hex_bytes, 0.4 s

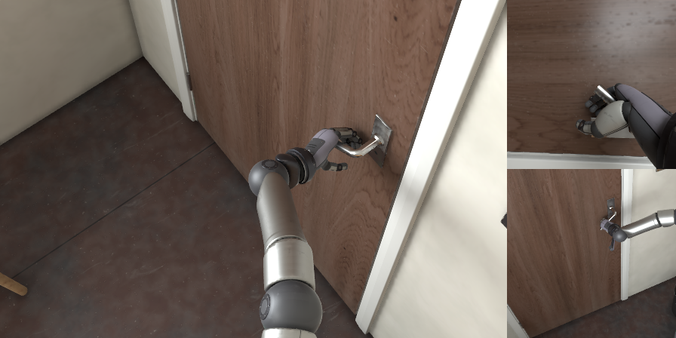R 140 1432 687, 69 72 1, 33 -33 88, 26, tips 13 20 104, 18 59 105, 3 59 105, -10 60 102. Camera 2358, -2 91 42, 100 2 0

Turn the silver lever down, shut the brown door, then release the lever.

7E28378247E380C7DBAA38008008008017FE7F4800800800800800800
